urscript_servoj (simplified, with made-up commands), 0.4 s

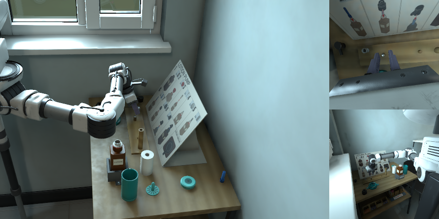R joints 29 90 -93 116 67 -82 -103, 705 230 78, 37 7 -93, 21 -98 1, 25. Torso joints 603. Base. Camera 630 -1057 1034, 13 80 -59, 99 -10 8
servoj([0.5041, 1.5752, -1.6230, 2.0296, 1.1775, -1.4396, -1.7906])
rq_move(197)
set_torso([0.603])
set_base([0.000, 0.000, 0.0000])

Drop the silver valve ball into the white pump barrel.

servoj([0.5016, 1.5706, -1.6266, 2.0246, 1.1706, -1.4349, -1.7910])
